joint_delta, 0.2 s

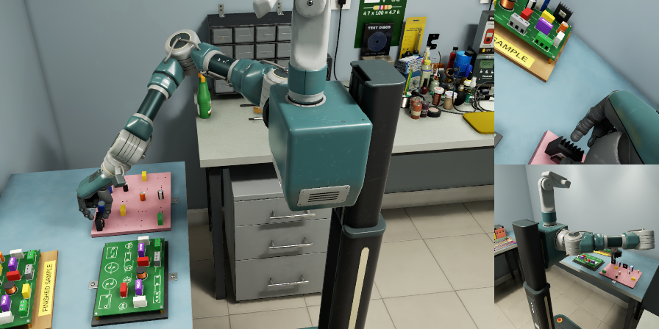R joints 96 54 -122 112 -140 51 -97, 546 -188 42, 0 -1 -100, 100 -1 0, 11, tips 15 28 124, 15 65 126, 7 44 74, -10 40 66, -21 39 60. Torso joints 663. Base. Camera 295 856 885, -12 -82 -56, -99 14 0

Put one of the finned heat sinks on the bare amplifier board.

R493498500497492497505493t500505500i501494500m500500500r500500500l500500500 B500500500
